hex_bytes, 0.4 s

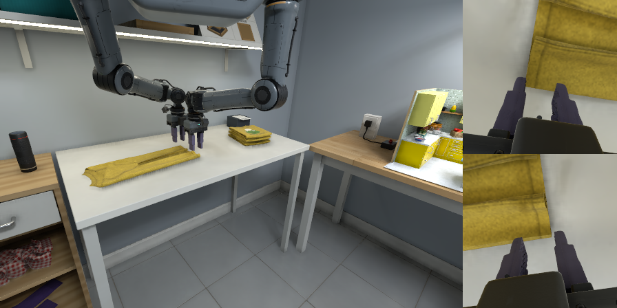R -144 359 960, 1 100 -1, 71 0 71, 34. L -244 359 1058, 0 100 -1, -71 -1 -71, 32. Base. Camera 417, 2 38 93, 100 -5 0

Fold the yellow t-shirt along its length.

8337BC9897F0813803A387F18399938097EA7FFA79800800800
